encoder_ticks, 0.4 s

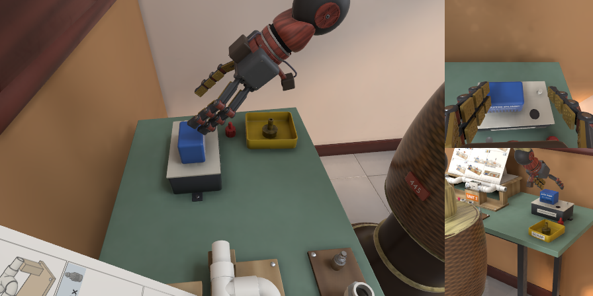R joints 18 9 43 108 -12 -28 -3, 635 -167 168, 73 -14 -67, -9 -99 11, 98. Torso joints 268. Camera 623 277 474, -4 -71 -70, -99 11 -5
2252,2145,2534,3276,1913,1733,2018,98,268

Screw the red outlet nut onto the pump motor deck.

2279,2154,2459,3254,1954,2001,1942,46,268
